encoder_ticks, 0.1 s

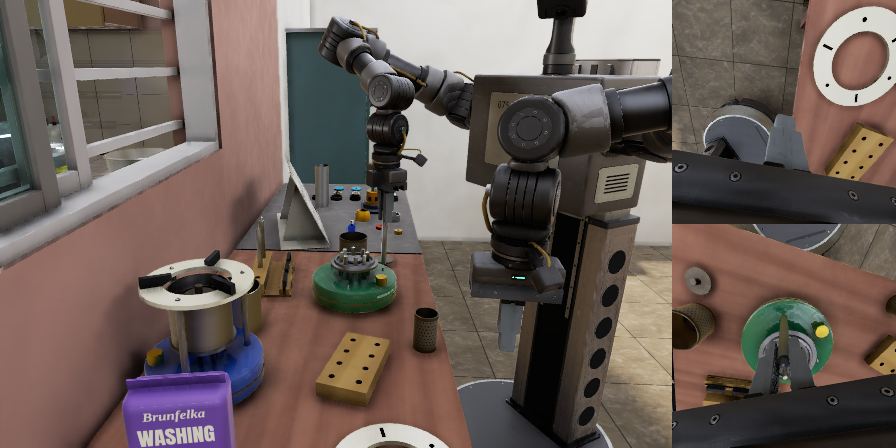R joints 118 20 -118 134 -59 8 -160, 383 -154 198, 0 0 -100, 0 100 0, 12. L joints 112 48 -120 106 -73 11 20, 499 371 182, -1 0 -100, 81 -59 0, 0. Torso joints 661. Base. Camera 956 796 542, -40 -86 -31, -91 42 0
3395,2271,704,3573,1378,2136,228,12,3328,2595,681,3259,1213,2172,2272,0,661,0,0,2048

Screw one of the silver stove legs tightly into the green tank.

3378,2269,698,3572,1378,2116,227,9,3327,2595,681,3258,1213,2172,2272,0,661,0,0,2048
